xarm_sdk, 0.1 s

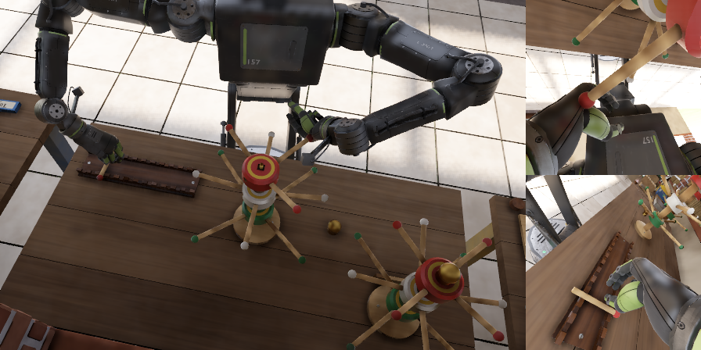R 232 -467 69, 0 -4 -100, 16 99 -4, 14, tips 15 32 124, 24 62 125, 6 61 125, -10 40 66, -21 39 59. L 223 59 303, -80 -61 -1, 12 -18 98, 30, tips 15 -24 125, 23 -69 125, 6 -69 125, -10 -40 66, -22 -39 59. Base. Camera 894 -45 1073, -52 3 -85, -2 100 5
right.set_servo_cartesian([232.3, -466.7, 69.0, -177.5, 0.3, 170.5])
right.set_gripper_position(124)
right.move_thumb(14.8, 32.4, 124.4)
right.move_index(23.6, 61.6, 125.4)
right.move_middle(5.9, 61.3, 125.0)
right.move_ring(-9.7, 40.1, 65.9)
right.move_little(-21.4, 38.9, 59.5)
left.set_servo_cartesian([223.1, 59.4, 302.6, 90.7, 12.4, -52.6])
left.set_gripper_position(269)
left.move_thumb(14.6, -24.0, 124.6)
left.move_index(23.3, -69.3, 125.2)
left.move_middle(6.5, -69.5, 125.3)
left.move_ring(-9.6, -40.3, 65.8)
left.move_little(-21.6, -38.9, 59.4)
base.move(0.0, 0.0, 0.0)

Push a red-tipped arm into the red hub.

right.set_servo_cartesian([232.6, -467.1, 68.7, -177.6, 0.3, 170.5])
right.set_gripper_position(129)
right.move_thumb(14.5, 32.4, 123.9)
right.move_index(23.6, 62.2, 125.0)
right.move_ring(-9.7, 40.0, 66.4)
right.move_little(-21.1, 39.0, 59.8)
left.set_servo_cartesian([230.6, 48.9, 301.0, 90.4, 12.5, -54.7])
left.move_index(23.6, -69.1, 125.6)
left.move_middle(6.4, -69.3, 125.4)
left.move_ring(-9.7, -40.3, 66.2)
left.move_little(-21.4, -39.0, 59.4)
base.move(0.0, -0.1, 0.0)
